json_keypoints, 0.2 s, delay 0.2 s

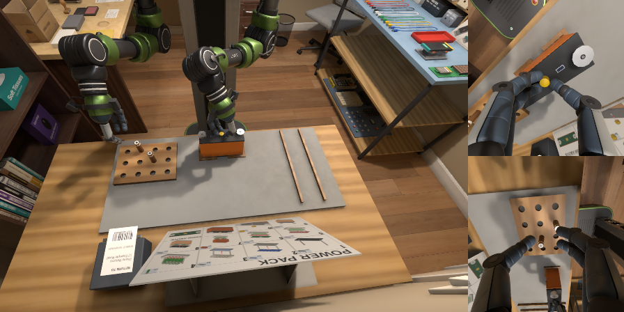R 449 -321 164, 0 0 -100, -100 -1 0, 32, tips 0 -25 146, 12 24 147, -12 24 146. L 442 1 123, 0 0 -100, 71 71 0, 11, tips 0 15 146, 12 -13 147, -12 -13 147. Base. Camera 904 -34 688, -54 9 -84, 12 99 3
{"right": {"points": [448.7, -321.2, 283.8, 475.3, -320.5, 163.9, 423.0, -321.3, 163.8], "thumb": [0.0, -25.3, 145.5], "index": [11.5, 24.0, 146.7], "middle": [-11.5, 24.2, 146.3]}, "left": {"points": [442.1, 0.9, 243.0, 453.2, 11.5, 122.9, 431.2, -10.4, 123.0], "thumb": [0.0, 15.0, 145.6], "index": [11.5, -13.1, 147.0], "middle": [-11.5, -13.1, 146.9]}, "base": [0.0, 0.0, 0.000]}

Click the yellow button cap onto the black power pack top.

{"right": {"points": [448.8, -321.1, 283.8, 475.6, -320.5, 163.9, 422.8, -321.3, 163.7], "thumb": [0.0, -25.1, 145.0], "index": [11.5, 24.7, 146.1], "middle": [-11.5, 25.2, 145.9]}, "left": {"points": [442.4, 1.1, 245.4, 449.7, 7.8, 125.4, 435.5, -6.3, 125.5], "thumb": [0.0, 10.4, 144.5], "index": [11.5, -8.3, 145.8], "middle": [-11.5, -9.1, 145.6]}}
